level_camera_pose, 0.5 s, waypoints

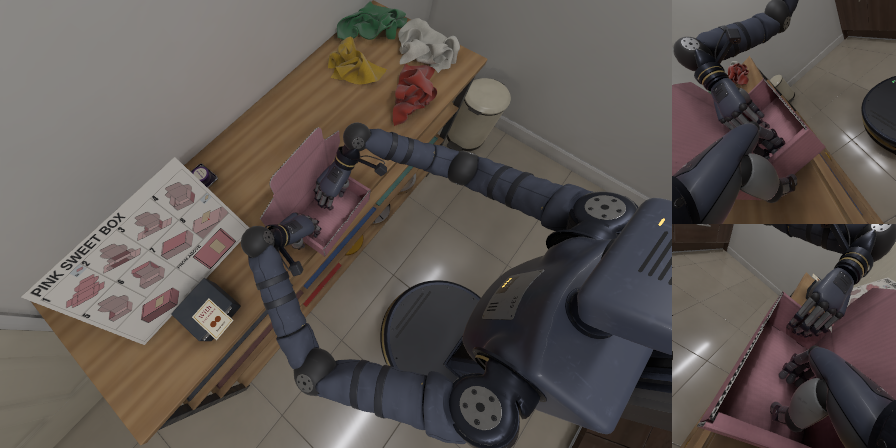R -35 872 415, -1 100 0, -68 -1 -73, 35, tips 14 23 124, 21 74 125, 4 73 125, -12 75 122, -27 77 110. L -119 853 278, 0 100 0, -69 0 -72, 32, tips 15 -28 124, 21 -76 125, 4 -74 125, -12 -71 122, -27 -69 110. Base. Camera 1749, -4 93 36, 100 4 0
R491718354499600500432499427035t500500500i500500500m500500500r500500500l500500500 L470713319500600500431500428032t500500500i500500500m500500500r500500500l500500500 B500500500

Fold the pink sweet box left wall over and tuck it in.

R492722354500600501432501427038t501498501i501500500 L470714319500600500431500428025t500492500i500501500l500506500
